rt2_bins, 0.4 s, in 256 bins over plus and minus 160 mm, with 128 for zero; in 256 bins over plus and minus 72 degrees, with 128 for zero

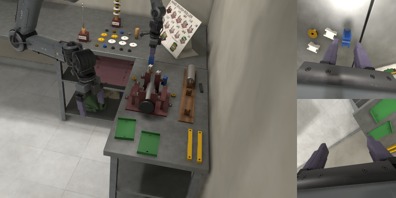R 283 -321 283, 17 -4 -98, 21 98 0, 94. L 232 533 82, 0 -1 -100, -21 98 -1, 39. Base. Camera 765 -1118 1084, -23 74 -62, 92 38 10

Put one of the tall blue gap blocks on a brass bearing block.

0 128 128 128 128 128 128 0 128 127 112 130 128 132 148 128 128 128
